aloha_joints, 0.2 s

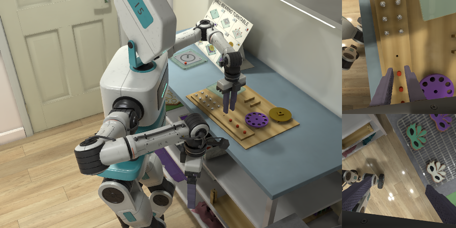R joints 6 110 11 119 116 -94 31, 324 -393 197, 0 0 -100, 0 -100 0, 128. L joints 94 53 -91 117 -87 91 18, 399 218 75, -1 1 -100, 72 69 0, 26. Torso joints 359. Base. Camera 428 -1289 1194, -15 78 -61, 98 18 -2
[1.644, 0.928, -1.592, 2.045, -1.511, 1.591, 0.312, 0.21, 0.102, 1.922, 0.187, 2.082, 2.018, -1.642, 0.543, 1.00, 0.359, 0.000, 0.000, 0.000]

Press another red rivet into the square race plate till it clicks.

[1.618, 0.868, -1.599, 2.008, -1.540, 1.564, 0.334, 0.21, 0.103, 1.921, 0.187, 2.083, 2.019, -1.643, 0.544, 1.00, 0.359, 0.000, 0.000, 0.000]
